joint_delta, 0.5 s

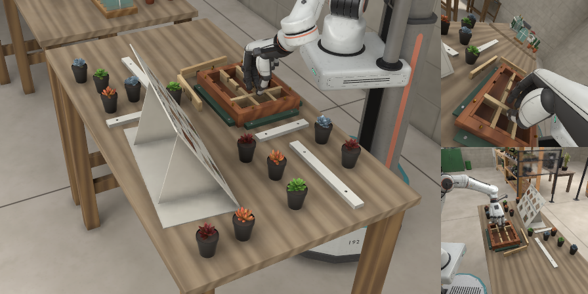R joints -57 26 94 -66 106 104, 442 341 70, 4 -7 -100, 33 -94 8, 13, tips 21 47 176, 35 81 178, 6 81 177, -14 61 80, -31 59 72. Torso joints 457. Base. Camera 750 1745 914, -11 -79 -60, -99 13 1

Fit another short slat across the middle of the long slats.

R591405565477451417524t501490500i499515500m502514501r500497510l501497508 B500500500
